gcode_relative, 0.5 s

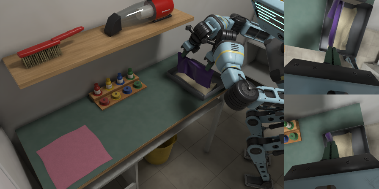R 671 -25 171, 38 -25 -89, -56 -83 0, 2. L 526 75 174, 22 -15 -96, -57 -82 0, 3. Base. Camera 566 1124 881, 22 -71 -67, -96 -29 -1

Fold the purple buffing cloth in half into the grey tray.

T1 G91 G1 X0.0 Y0.0 Z0.0 A0.0 B0.0 C0.0 S0.0
T2 G91 G1 X0.0 Y0.0 Z0.0 A0.0 B0.0 C0.0 S5.2
M100 (base) 0.4 0.3 0.0
